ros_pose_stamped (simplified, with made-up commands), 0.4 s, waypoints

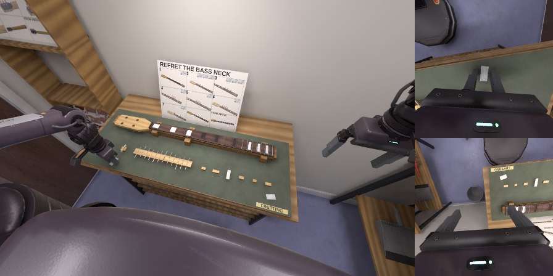R 420 -291 305, 0 0 -100, 0 100 0, 110. L 330 524 27, 0 0 -100, 24 97 0, 29. Base. Head 16 54. Camera 125 21 675, 56 16 -82, 27 -96 0
right_pose: {position: {x: 0.4198, y: -0.2909, z: 0.3045}, orientation: {x: 0.000, y: -1.000, z: 0.000, w: 0.001}}
right_gripper: {position: 0.1100}
left_pose: {position: {x: 0.3297, y: 0.5238, z: 0.0270}, orientation: {x: -0.119, y: -0.993, z: 0.001, w: 0.000}}
left_gripper: {position: 0.0290}
base: {forward: 0.0000, left: 0.0000, turn_left: 0.000}
head: {pan: 0.272, tilt: 0.950}

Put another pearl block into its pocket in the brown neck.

right_pose: {position: {x: 0.4196, y: -0.2910, z: 0.3046}, orientation: {x: 0.000, y: -1.000, z: 0.000, w: 0.001}}
left_pose: {position: {x: 0.3309, y: 0.5235, z: 0.0289}, orientation: {x: -0.119, y: -0.993, z: 0.000, w: -0.001}}
base: {forward: -0.0001, left: 0.0002, turn_left: 0.000}
